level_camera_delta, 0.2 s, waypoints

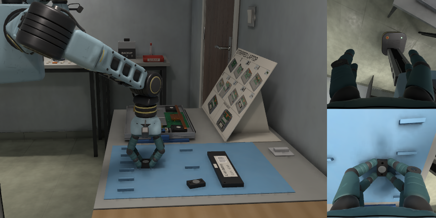R -47 412 894, 0 100 0, -100 0 -4, 19, tips 19 -15 131, 19 20 131, -19 18 131, -19 -17 131. L -409 120 1428, 0 100 0, 44 0 -90, 112, tips 19 66 131, 19 -66 131, -19 -66 131, -19 66 131. Base. Camera 427, 0 28 96, 100 0 0

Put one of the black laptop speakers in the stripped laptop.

R501486500500500500485t500510496i500483494m500483493r500516494 L501500500500500500500 B500500500
